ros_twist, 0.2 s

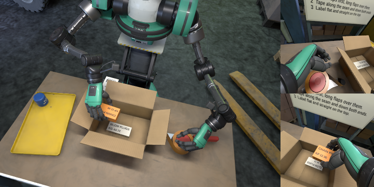R 560 -15 209, 1 40 -91, 100 -1 1, 49, tips 16 15 125, 21 79 125, 4 79 125, -13 78 122, -27 77 109. L 570 310 152, 1 -71 -70, -100 -2 0, 8, tips 15 -35 125, 21 -58 126, 4 -58 125, -12 -59 122, -28 -61 109. Base. Camera 881 155 875, -56 -8 -83, -25 96 8

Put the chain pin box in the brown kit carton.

right_twist: {linear: {x: -0.004, y: 0.140, z: -0.120}, angular: {x: 0.00, y: 0.01, z: 0.09}}
right_gripper: {position: 0.034}
right_thumb: {thumb_x: 0.000, thumb_y: 0.000, thumb_z: 0.000}
right_index: {index_x: 0.000, index_y: 0.000, index_z: 0.000}
right_middle: {middle_x: 0.000, middle_y: 0.000, middle_z: 0.000}
right_ring: {ring_x: 0.000, ring_y: 0.000, ring_z: 0.000}
right_little: {little_x: 0.000, little_y: 0.000, little_z: 0.000}
left_twist: {linear: {x: 0.000, y: 0.000, z: 0.000}, angular: {x: 0.00, y: 0.00, z: 0.00}}
left_gripper: {position: 0.008}
left_thumb: {thumb_x: 0.000, thumb_y: 0.000, thumb_z: 0.000}
left_index: {index_x: 0.000, index_y: 0.000, index_z: 0.000}
left_middle: {middle_x: 0.000, middle_y: 0.000, middle_z: 0.000}
left_ring: {ring_x: 0.000, ring_y: 0.000, ring_z: 0.000}
left_little: {little_x: 0.000, little_y: 0.000, little_z: 0.000}
cmd_vel: {linear: {x: 0.000, y: 0.000}, angular: {z: 0.00}}
